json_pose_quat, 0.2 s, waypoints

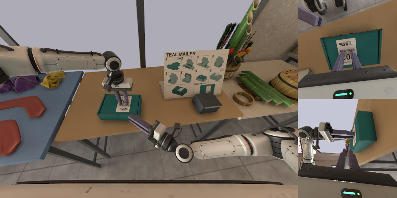R 382 80 115, 59 81 -6, -10 0 -99, 14. L 505 147 83, 0 0 -100, 2 100 0, 26. Base. Head 0 50. Camera 146 0 541, 64 0 -77, 0 -100 0
{"right": {"position": [0.382, 0.080, 0.115], "rotation": [0.661, -0.682, 0.255, -0.183], "gripper": 0.014}, "left": {"position": [0.505, 0.147, 0.083], "rotation": [0.000, 0.010, 1.000, 0.002], "gripper": 0.026}, "base": [0.000, 0.000, 0.000], "head": [0.001, 0.872]}

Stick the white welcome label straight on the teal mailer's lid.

{"right": {"position": [0.383, 0.081, 0.115]}, "left": {"position": [0.486, 0.146, 0.090], "rotation": [-0.001, 0.010, 1.000, 0.002]}, "head": [0.003, 0.872]}
